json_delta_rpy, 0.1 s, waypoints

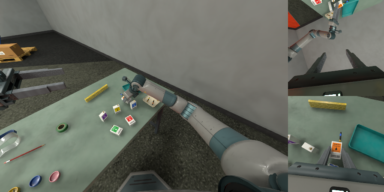R 661 94 57, 34 39 -86, 74 -67 -1, 44. L 458 286 403, 46 -88 -15, 89 45 8, 85. Camera 135 -3 612, 70 -5 -71, -7 -100 0

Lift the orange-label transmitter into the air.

{"right": {"position": {"x": -0.5, "y": -8.6, "z": 35.3}, "rotation": {"roll": -0.4, "pitch": -0.9, "yaw": -1.0}, "grip": 0.27}, "left": {"position": {"x": 24.8, "y": -24.6, "z": -20.7}, "rotation": {"roll": 11.7, "pitch": -12.6, "yaw": -7.5}}}
